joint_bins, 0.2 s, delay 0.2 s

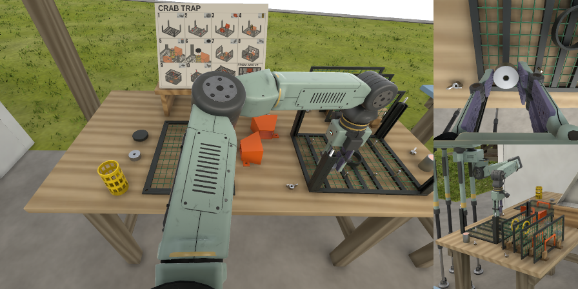R joints 23 107 97 84 73 85 -79, 474 -524 67, 1 0 -100, -43 -90 0, 38. Torso joints 615. Base. Head -24 44. Camera 231 -34 549, 66 -29 -69, -41 -91 0

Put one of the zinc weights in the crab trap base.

129 124 132 129 131 124 127 53 128 128 128 128 128 128
